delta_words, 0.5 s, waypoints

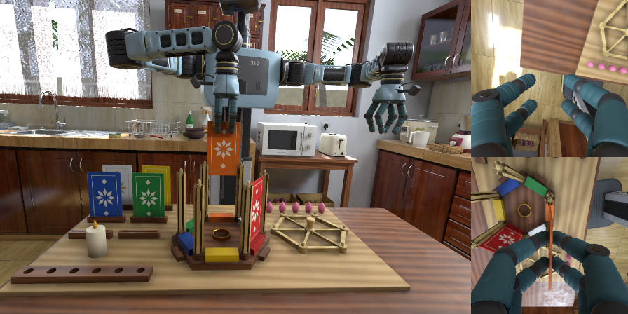R -27 51 632, 0 100 1, -9 -1 100, 0, tips 19 -5 131, 19 8 131, -19 7 131, -19 -6 130. L 470 43 746, 0 100 0, -97 0 -23, 32, tips 19 24 131, 19 -24 131, -19 -24 131, -19 24 131. Base. Camera 347, 1 20 98, 100 -4 0

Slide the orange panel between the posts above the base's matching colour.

R left 1 down 99 away 1 tipaway 0t500513493i500479488m500482490r500516491 L open 1t500500500i500499500m500499500r500500500 B500500500
